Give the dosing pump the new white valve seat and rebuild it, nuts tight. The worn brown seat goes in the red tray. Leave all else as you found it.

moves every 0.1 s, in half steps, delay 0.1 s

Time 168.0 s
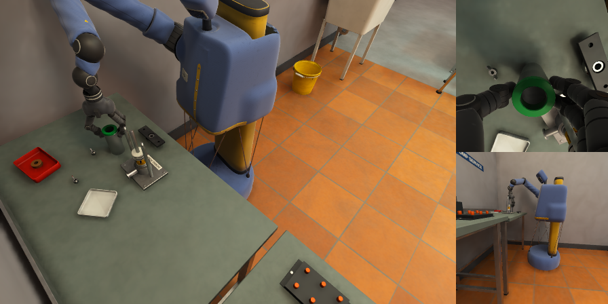C549 R389700441501600500597499523048t500465676i515536678m485537678e343579535

R503398500e528454532
R503382500e538446537
R504378498e540446533
R508382496e542450527
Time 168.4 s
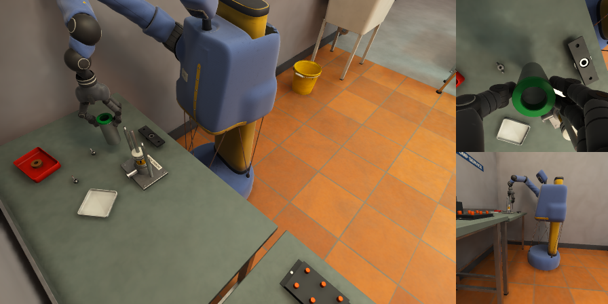C549 R389682441501600500597499523048t500465676i515536678m485537678e348571542

R511382491e549450520
R523388482e555450505
R538394471e566448490
R556406456e588436479
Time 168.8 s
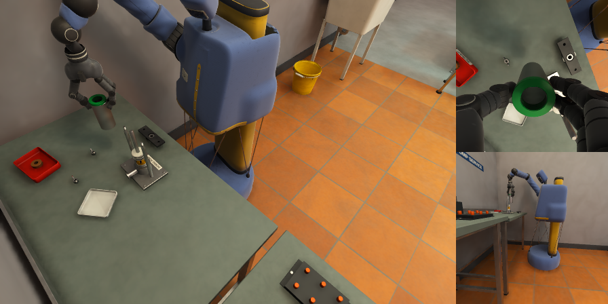C549 R392656439502600500597498523048t500465676i515536678m485537678e362557545

R570424447e593444466
R580440439e580462449
R585456435e563482439
R586464434e559488434
